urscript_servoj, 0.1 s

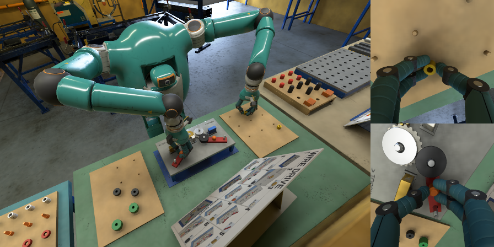R joints 106 47 -96 98 102 -70 41, 461 -81 92, 4 1 -100, 88 47 4, 4, tips 0 -12 145, 12 9 146, -12 10 146. L joints 75 87 -83 120 -93 68 -73, 363 336 17, 0 0 -100, -54 -84 0, 7, tips 0 12 145, 12 -11 147, -12 -13 146. Torso joints 485. Base. Camera 809 -193 650, -62 26 -74, 46 89 -7
servoj([1.8541, 0.8142, -1.6719, 1.7024, 1.7839, -1.2286, 0.7136]) # right
rq_move(247) # right
set_thumb([0.000, -0.012, 0.145]) # right
set_index([0.012, 0.009, 0.146]) # right
set_middle([-0.012, 0.010, 0.146]) # right
servoj([1.3006, 1.5266, -1.4443, 2.1027, -1.6174, 1.1953, -1.2709]) # left
rq_move(240) # left
set_thumb([0.000, 0.012, 0.145]) # left
set_index([0.012, -0.011, 0.147]) # left
set_middle([-0.012, -0.013, 0.146]) # left
set_torso([0.485])
set_base([0.000, 0.000, 0.0000])

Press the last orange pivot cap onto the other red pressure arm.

servoj([1.8548, 0.8156, -1.6700, 1.7005, 1.7855, -1.2314, 0.7108]) # right
rq_move(255) # right
set_thumb([0.000, 0.002, 0.138]) # right
set_index([0.012, 0.000, 0.142]) # right
set_middle([-0.012, 0.000, 0.142]) # right
servoj([1.2999, 1.5255, -1.4448, 2.1017, -1.6180, 1.1947, -1.2709]) # left
rq_move(255) # left
set_thumb([0.000, 0.006, 0.143]) # left
set_index([0.012, -0.006, 0.145]) # left
set_middle([-0.012, -0.007, 0.143]) # left
set_base([0.000, 0.000, -0.0001])
